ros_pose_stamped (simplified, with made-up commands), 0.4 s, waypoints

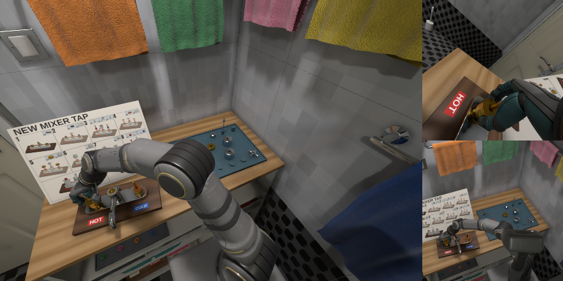R 444 371 70, 0 -1 -100, 35 94 -1, 32, tips 12 17 104, 20 60 105, 5 61 106. Base. Camera 13 123 624, 65 -32 -69, -45 -90 0
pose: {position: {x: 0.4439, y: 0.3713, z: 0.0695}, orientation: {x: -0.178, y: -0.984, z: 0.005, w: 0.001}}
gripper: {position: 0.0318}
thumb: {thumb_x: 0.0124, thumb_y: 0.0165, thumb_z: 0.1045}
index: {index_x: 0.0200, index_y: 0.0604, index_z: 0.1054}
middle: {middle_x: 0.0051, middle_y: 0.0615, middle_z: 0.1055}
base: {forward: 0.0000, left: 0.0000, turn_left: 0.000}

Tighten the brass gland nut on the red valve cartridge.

pose: {position: {x: 0.4437, y: 0.3707, z: 0.0691}, orientation: {x: -0.602, y: -0.799, z: 0.004, w: 0.006}}
gripper: {position: 0.0172}
thumb: {thumb_x: 0.0153, thumb_y: 0.0410, thumb_z: 0.0978}
index: {index_x: 0.0183, index_y: 0.0477, index_z: 0.1021}
middle: {middle_x: 0.0047, middle_y: 0.0485, middle_z: 0.1011}
base: {forward: 0.0000, left: -0.0002, turn_left: -0.001}
